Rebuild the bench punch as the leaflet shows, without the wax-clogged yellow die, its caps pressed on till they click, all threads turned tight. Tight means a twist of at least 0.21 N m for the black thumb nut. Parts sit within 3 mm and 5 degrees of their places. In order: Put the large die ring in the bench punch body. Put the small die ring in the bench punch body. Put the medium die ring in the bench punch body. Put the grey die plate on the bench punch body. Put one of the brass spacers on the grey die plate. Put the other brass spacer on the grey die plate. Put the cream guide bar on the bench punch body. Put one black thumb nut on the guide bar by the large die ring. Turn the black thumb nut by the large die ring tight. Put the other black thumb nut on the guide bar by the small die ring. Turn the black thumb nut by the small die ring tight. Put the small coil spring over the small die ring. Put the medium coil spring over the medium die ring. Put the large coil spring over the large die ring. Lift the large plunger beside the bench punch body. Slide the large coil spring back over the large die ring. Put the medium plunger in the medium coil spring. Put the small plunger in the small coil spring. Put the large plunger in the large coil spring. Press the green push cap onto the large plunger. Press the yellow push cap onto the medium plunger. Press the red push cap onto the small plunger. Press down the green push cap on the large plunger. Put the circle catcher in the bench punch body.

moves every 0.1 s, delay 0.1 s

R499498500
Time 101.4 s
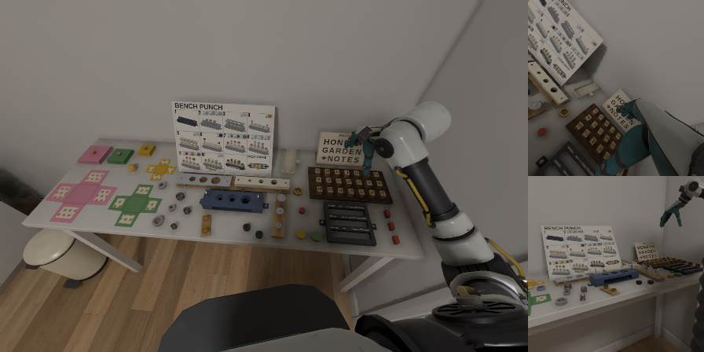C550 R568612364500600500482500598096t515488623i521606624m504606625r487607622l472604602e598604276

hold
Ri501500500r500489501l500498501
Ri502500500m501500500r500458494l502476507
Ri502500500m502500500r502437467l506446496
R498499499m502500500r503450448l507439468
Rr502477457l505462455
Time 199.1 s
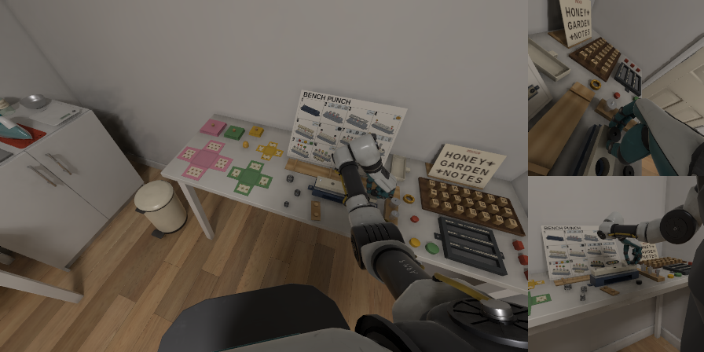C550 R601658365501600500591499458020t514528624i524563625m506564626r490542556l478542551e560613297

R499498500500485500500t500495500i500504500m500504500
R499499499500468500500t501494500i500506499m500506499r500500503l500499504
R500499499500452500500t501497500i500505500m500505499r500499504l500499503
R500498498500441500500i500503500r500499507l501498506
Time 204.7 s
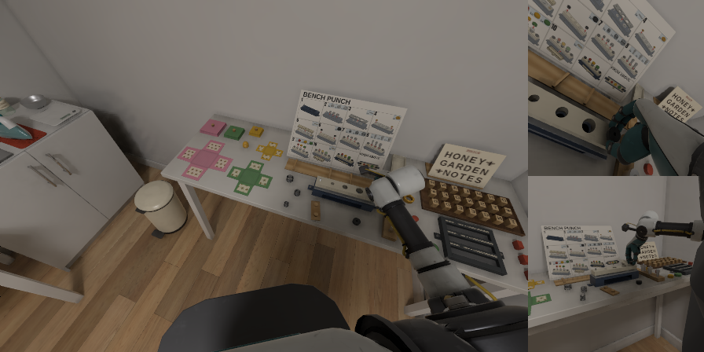C550 R601658365499600500553500585019t515528624i524563625m506563625r491540562l479540556e592615262

R499498500499563499500t503529489i497485495m499486494r499500497l500500498
R499498500499564499500l500500498
R499498500499563500500t504529489m500487494r500501497l500501498
R499498500499560499500l500501498
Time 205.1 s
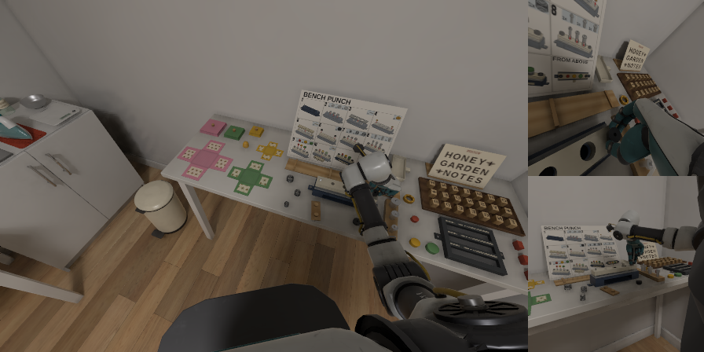C550 R601658365499600501598500520019t515528624i523562625m505562625r490540559l479540553e571622277

R499498500499550499500
R498498500499536500500r499501499l500501499
R498498500500520500500
hold
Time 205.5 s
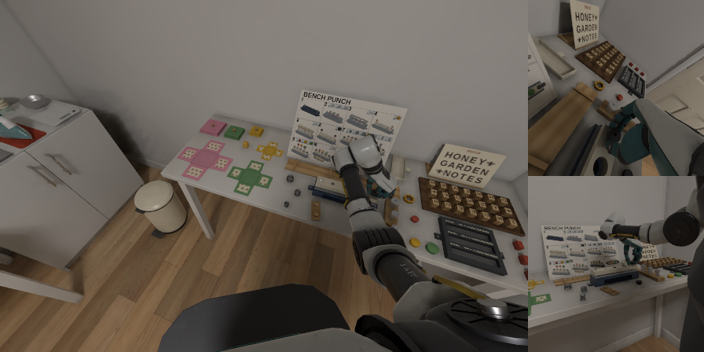C550 R601658365500600500592500461019t515529624i523562625m506563625r490541557l478541552e561615294

Rr500501499
hold
Rt504526490i498486495m500488494
Rt502512497i499494498m500494498
R499498500500499501500t500499500i500501500m500501500r500499500
R499498500500495501500t500497500i500502500m500502500
R499498500500489501500t500495500i500504500m500504500
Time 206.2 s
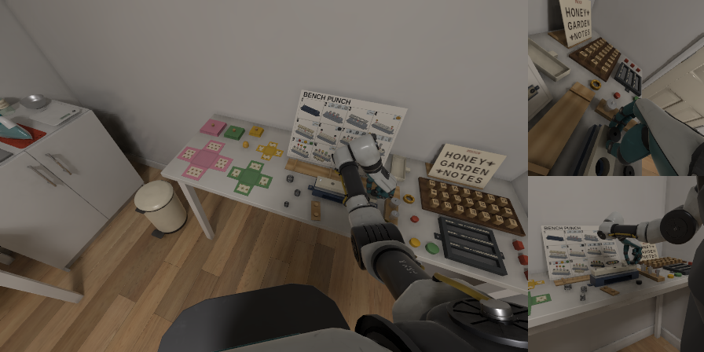C550 R601658365501600500591500458021t515528624i523564626m506564625r490542556l478541551e560613297

R499498500500473500500t500494500i500506500m500506500r500500503l500499502
R499499499500456500500t500496500i500506500m500506500r500499504l500499503
R500499498500443500500t500499500i500503500m501504500l500499503
R500498497500439500500m501500500r500499506l501497503
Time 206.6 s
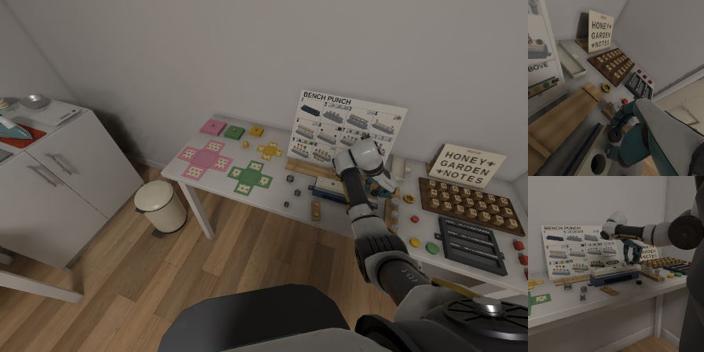C550 R601658365500600500599500488033t514522624i523570626m506570625r490541559l478541553e564618288

R500497498500438500500l501498503
R499498499501437500500r500500504l501499503
R499498500501437500500
R499498499501437500500r500500501l500500502
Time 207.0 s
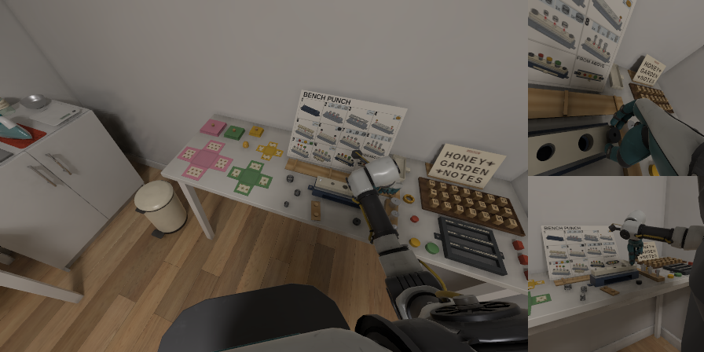C550 R601658366500600499579500562033t515523624i523571626m507571625r490540565l479538557e579621270

R499498499500442501500r500500501
R499498499500446501500
R499497500501454501500t500504500i500494500m500495500l500501501
R499497500501463501500
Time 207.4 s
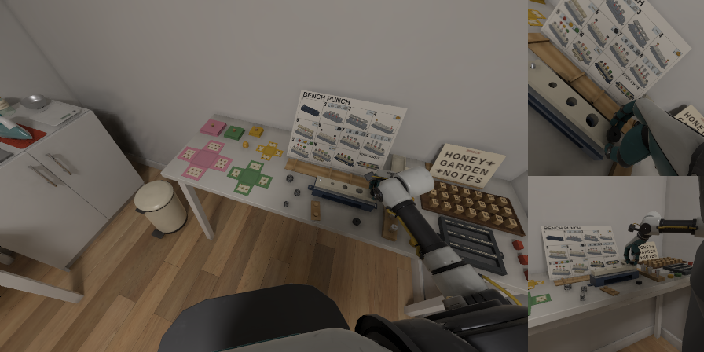C550 R600658365501600499513501599033t515523624i523571626m507571625r490540566l479538559e598609261

R500498500500476501500t500504500i501500500m500495500
R500498500500488501500t500503500i500503500m500495500
R500498500500499501500t500499500m500495500
R500498500500507500500t500504499i500496499m500498499
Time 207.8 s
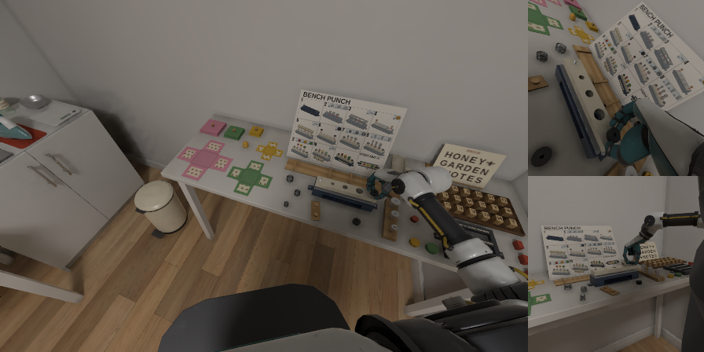C550 R600658365500600500477500597026t515526624i524568626m507565625r490540566l478539560e604602262

R499499500500517500500t501516496i499489498m499493497r500500498l501500498
R499499499500530500500t502523493i499487497m499491496r500500497
R498499500500542500500t501518495i499493498m499493497l501500497
R499499500500553500500t502520493i499492497m500492496r500500497
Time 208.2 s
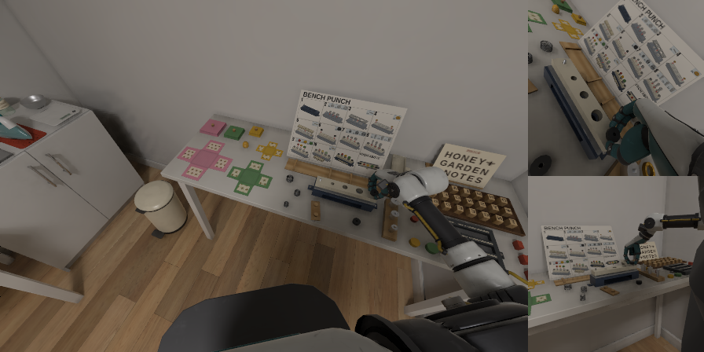C550 R600658365500600500496500600020t515528624i523563625m506563625r490540564l479539558e602605261

R499498501500559500500t503522493i498491497m500490496r500500497l501500497
R499498501500562499500t503525491i498489497m500489495r500500497
R499498501500563499500t504528489i498488496m499487494r500500497l500500498
R499498501500563499500r500500497l500500498
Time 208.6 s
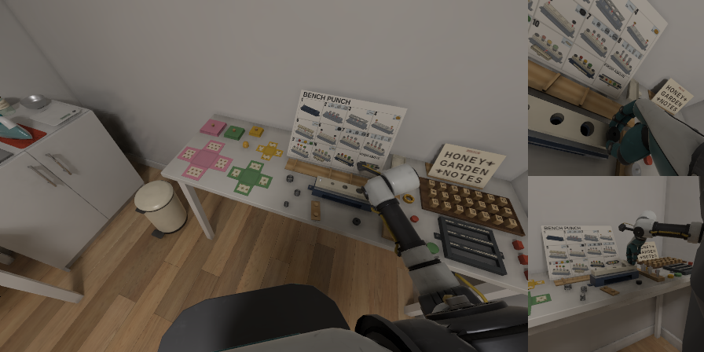C550 R601658365499600500563501578020t515528624i523563625m507563625r490540561l479539555e586618265

R499498501500564499500l500500498
R499498501499564499500r500501498l500501498
R499498501499560499500
R499498501499550499500
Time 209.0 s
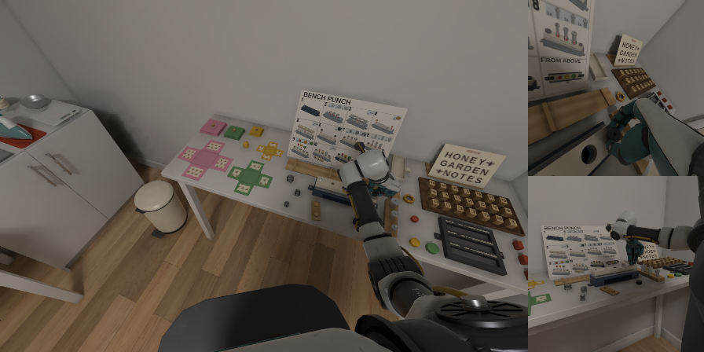C550 R601658365499600501600501509019t514529624i523563625m506563624r491540558l479540553e567621283

R499498500500535500500t503517495i499493498m500492497
R499497500500519500500t501503500i500499500m500498500
R499498500500505500500t501498500i500502500m500501500
R499498500500494500500t501496500i500504500m500503500
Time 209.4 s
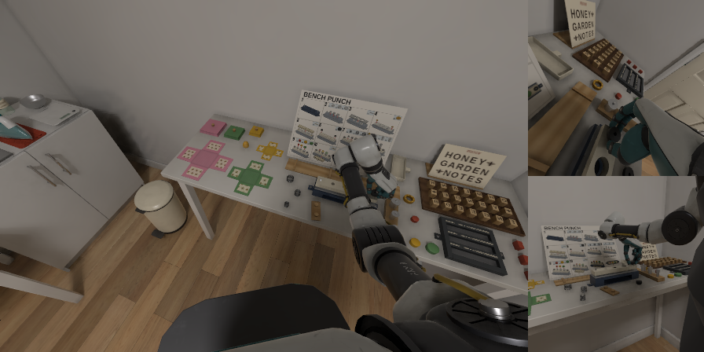C550 R601658365500600500591500459020t513528624i523564625m506564625r491541557l479540552e561614296

R499498500500481500500t501496500i500505500m500504500
R499498499500463500500m500503500
R499499498500447500500t500498500i500501500m500502499
R499498498500440500500r500499502l500499501
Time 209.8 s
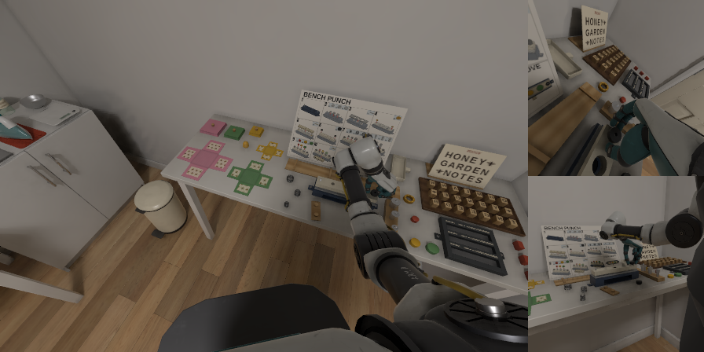C550 R601658365500600500598500480029t514524624i524569625m506568625r491541557l479540552e563617290

R500498498501437500500t501499500i500501500m500501500r500498503l500499504
R500497499501437500500m500501500r500500505l500499503
R499498499501437500500m501501501r500500504l500501504
R499498500500437500500l500500503
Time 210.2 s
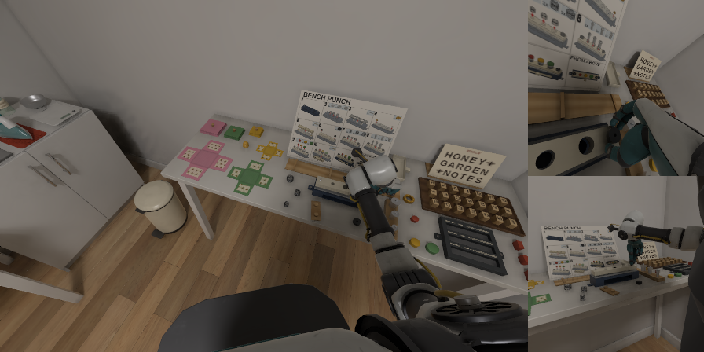C550 R601658365500600500583500556031t514523624i524569625m506569625r491539561l478539555e577621271

R498498500500439501500i500501500r500500502l500500503
R499497500500444501500m500501500r500500502
R499497500501450501500t500504500i500496500m500495500r499501503l501500502
R500498500501461501500i500496500
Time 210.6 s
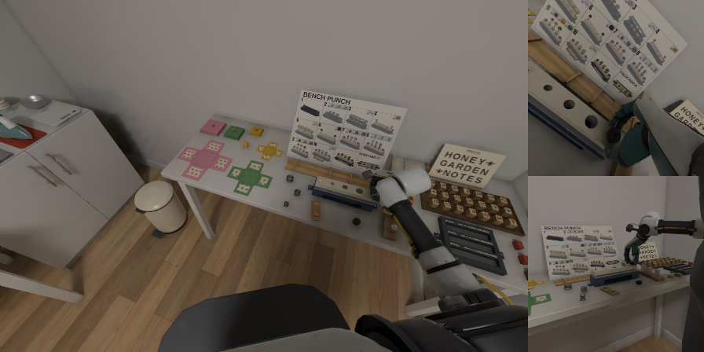C550 R600658365501600499519501598032t515523624i524570625m507570625r491539564l478539558e597611261

R500498500501471501500m500495500
R500498500500484501500t500499500i500496500m500495500
R499498500500494501500m500495500
R499498500500504501500i500496500m500499499
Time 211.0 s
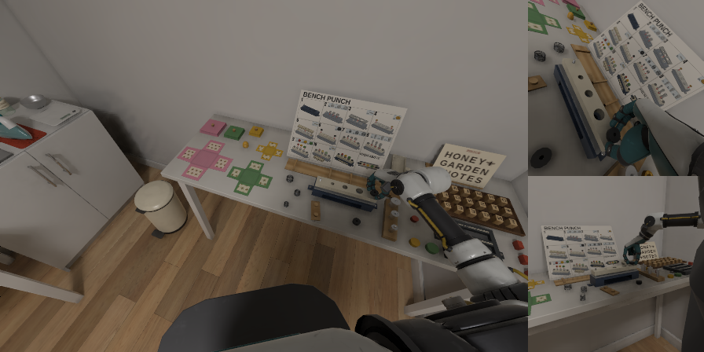C550 R600658365501600500478500597025t515525624i524566625m507565626r490540566l479539560e604603262

R500498499500512500500i500496500m500500499
R500498499500525500500i500496500
R499499499500537500500t501506499i500498499m500496499
R499499499500549500500t501516496i498494497m499492497r500500497l500500497
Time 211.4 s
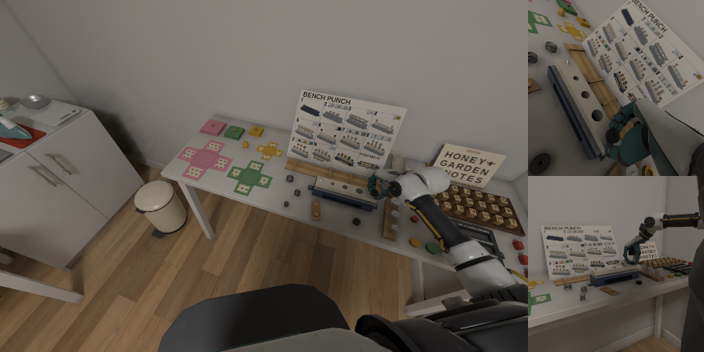C550 R600658365500600500491500600024t515524624i524563626m507564625r490540566l479539560e603604261

R499499499500557500500t502523493i498490496m499488495
R499499500500561500500t502524492i498488496m499487495r500500497
R499499500500563499500t502526491i498486495m500486494r500500497l501500498
R499498500499564499500t503527490l501501498
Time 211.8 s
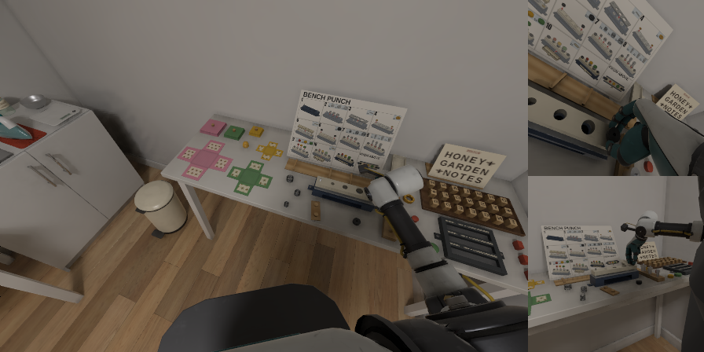C550 R601658365499600500556500583019t515528623i524562625m506562625r490540563l479540557e588617264

R498498500499564499500r500500497l501501498
R498498500499563500500r500500497l500500498
R498498500499562500500
R498498500499553500500r500501497l500500498
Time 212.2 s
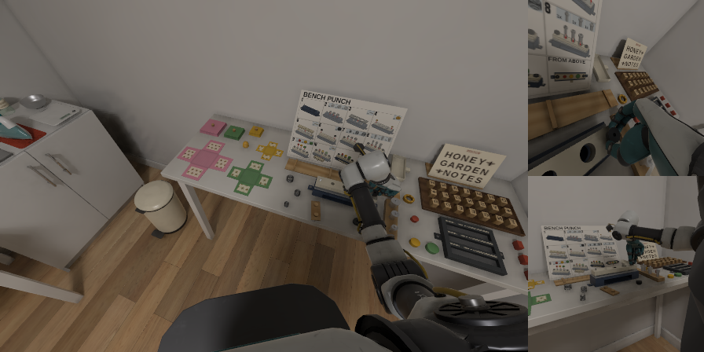C550 R601658365500600501599500516019t515528624i524561625m507562625r490540560l479540555e568621281

R498498500499540499500
R498498500500524500500
R498498500500511500500m498485493r500501499l500501498
hold
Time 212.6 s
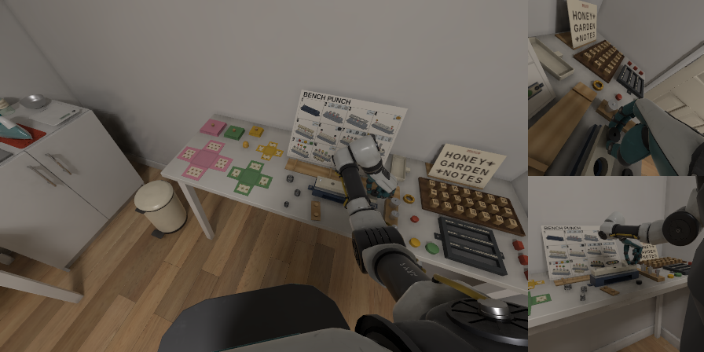C550 R601658365501600500592499460019t514528623i524562625m507563625r490541557l478540553e561614296

hold
Rt503521493i498489497m500488495r500501499
R499498500500499501500t501508498i499496499m501495498r500501500
R499498500500494501500t500499500i500501500m500501500r500499500l500500501
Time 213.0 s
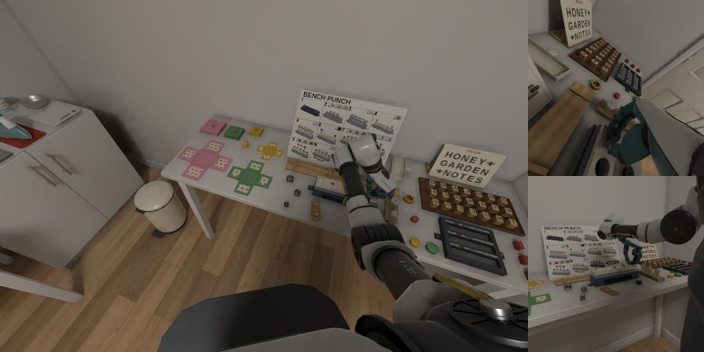C550 R601658365501600500591499458019t515528623i524562625m505562625r490542556l478541551e560614296

R499498500500486501500t500497500i500503500m500503500r500499501
R499499500500468500500t500495500i500504500m500504500
R500499499500451500500t500495500i500506500m500506500r500499502l500500501
R500499498501441500500t500497501m501506500r500499506l501497503
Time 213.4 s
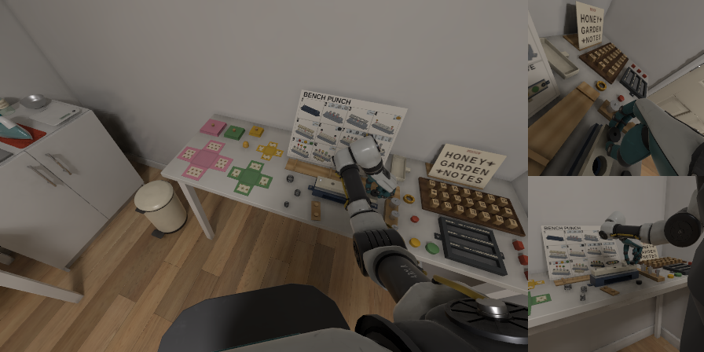C550 R601658365500600500597500475025t515525623i524565625m506566625r490541557l478541552e562616292

R500497498501438500500i499503500m501503500l501497504
R499497499501437500500l500499503
R499498499500436500500m500499500r500500502l500500502
R499498499500436500500r500500502l501500502
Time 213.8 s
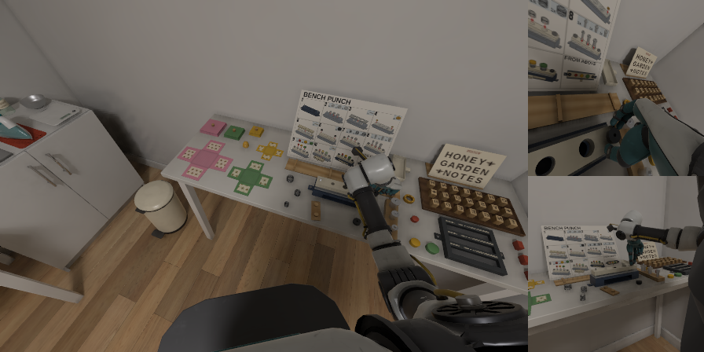C550 R601658366500600500587500550033t515522624i524570625m507571625r490540563l478538556e575622273

R499498499500438501500r500500502l501500502
R499498500501442501500t500501500r500500502
R499498500501448501500t500504500i500497500m500496500l500500502
R499497500501458501500t500505500i500496500m500495500l500500502
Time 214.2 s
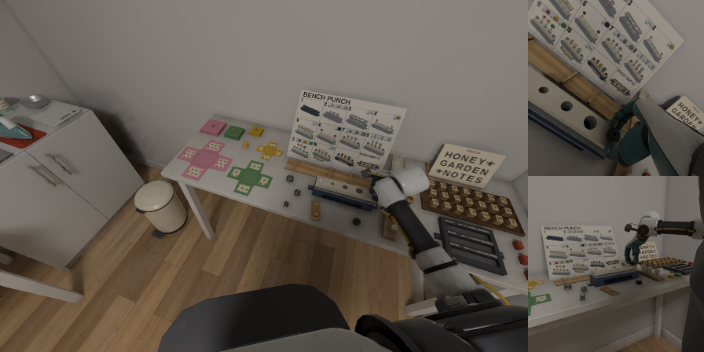C550 R601658365501600499524501597033t515522624i523570625m506571625r490540565l479539558e596611261

R500497500500467501500t500505500i500496500m500495500
R500498500500480501500t500502500i500496500m500495500
R500498500500490501500t500499500i500496500m500495500
R500498500500501500500i500496500m500498500
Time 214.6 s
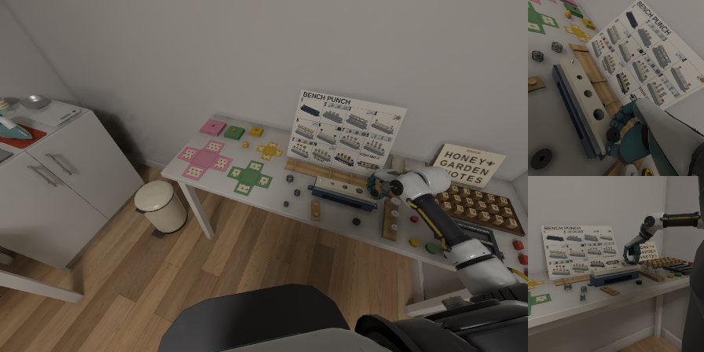C550 R600658365500600500479500598024t515526625i523566625m506565625r490540566l479539560e604603262

R500498500500509500500i500495500m500500499
R499499499500522500500t501510498i500496499m500495498l500500499
R499499499500534500500t502520495i499493498m500491497r500500497l500500498
R499499499500546500500t502516496i499495498m500493498l501500497
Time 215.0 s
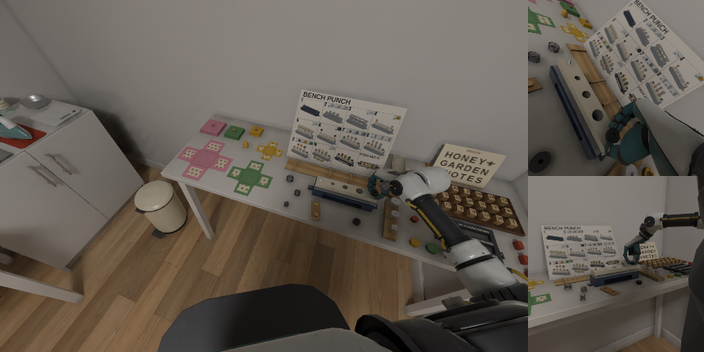C550 R601658365500600500488500599022t515526625i524563626m506563625r490540566l479539559e603604261

R499499500500554500500t502518495i498493497m499492497r500500497
R499499500500560500500t502520494i498491497m499490496r500500497l501501497
R499499500500563499500t503523492i498489496m499488495
R499499500499563499500t503526491i498488496m500488495r500500497l500500498
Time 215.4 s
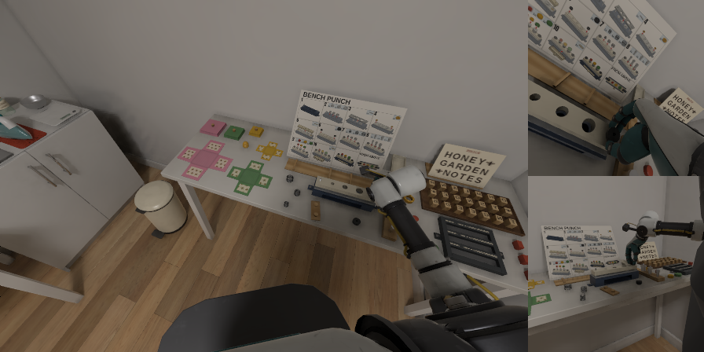C550 R601658365499600500551500586020t515528624i524563625m506562625r491540562l479539556e589616263

R499498500499564499500t503529489i498486495m500487494r500500497l500500498
R499498501499563500500t503530489m499486494l500500498
R499498501500563499500t504530488r499501498l500501498
R498498500499557499500m499486493
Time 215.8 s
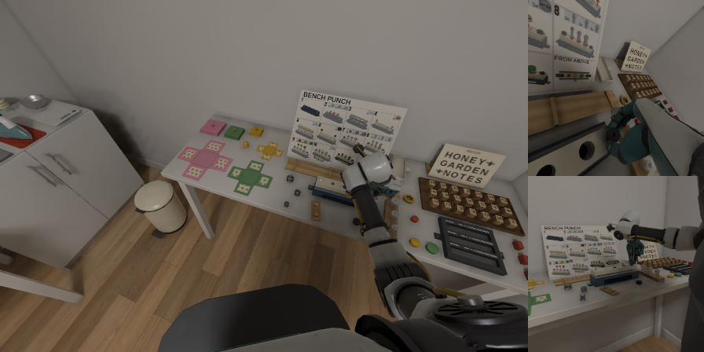C550 R601658365499600500598501522019t514528624i524562625m506562625r491540559l479540553e570621279

R498498500499545499500t505529489m500487494
R499498500499530500500t502514496i499494498m500493497
Rt500499500i500499500m500499500r501499501l500499501
R499498500500500500500t500497500i500502500m500502500
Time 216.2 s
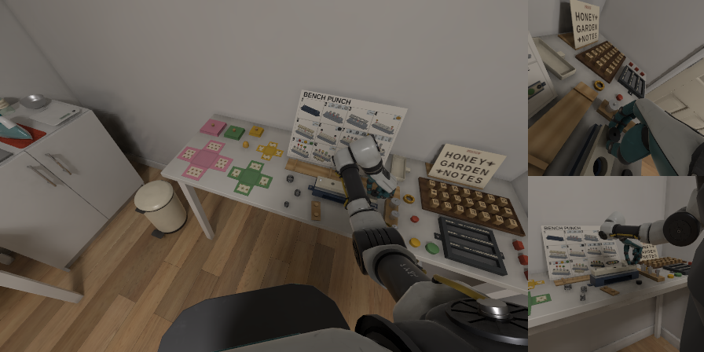C550 R601658365500600500592500462019t514528624i524562625m505562625r490541558l479540552e561614295

R499498500500491500500t501496500i500504500m500504500
R499498500500475501500t501495500i500507500m500507500r500500502l500500502
R499499499500458501500t501496500i499506500m501507500r499500503
R499499498500444500500t501499500
